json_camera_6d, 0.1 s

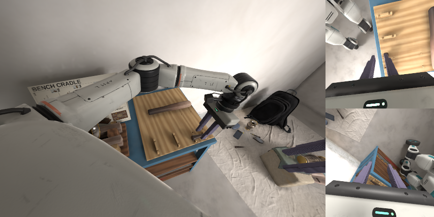R 448 183 385, -21 54 81, -58 60 -55, 56. L 179 113 503, -26 72 65, -30 -70 65, 32. Base. Head 31 47. Camera 582, 0 -68 -74
{"right": {"position": [0.448, 0.183, 0.385], "rotation": [0.787, 0.589, -0.183, -0.578, 0.602, -0.550], "gripper": 0.056}, "left": {"position": [0.179, 0.113, 0.503], "rotation": [-0.920, 0.022, -0.392, -0.296, -0.696, 0.654], "gripper": 0.032}, "base": [0.000, 0.000, 0.000], "head": [0.544, 0.828]}

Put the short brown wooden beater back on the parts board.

{"right": {"position": [0.448, 0.183, 0.385], "rotation": [0.787, 0.589, -0.182, -0.578, 0.603, -0.550], "gripper": 0.056}, "left": {"position": [0.169, 0.106, 0.469], "rotation": [-0.917, 0.014, -0.399, -0.297, -0.691, 0.658], "gripper": 0.032}, "base": [0.000, 0.000, 0.000], "head": [0.543, 0.828]}
